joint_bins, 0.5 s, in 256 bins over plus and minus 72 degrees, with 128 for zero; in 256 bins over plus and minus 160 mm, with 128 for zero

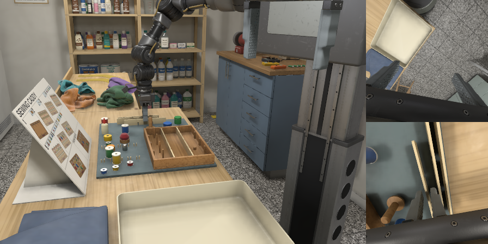R joints 66 84 -123 87 -33 0 -62, 251 -657 41, 0 0 -100, -41 -91 0, 17. L joints 127 27 -119 98 -75 30 156, 538 245 446, 0 0 -100, 0 100 0, 110. Torso joints 877. Base. Camera 928 524 505, -57 -75 -34, -80 60 1

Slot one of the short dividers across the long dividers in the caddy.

126 126 127 126 131 129 129 0 128 128 128 128 128 128 128 255 128 128 128 128
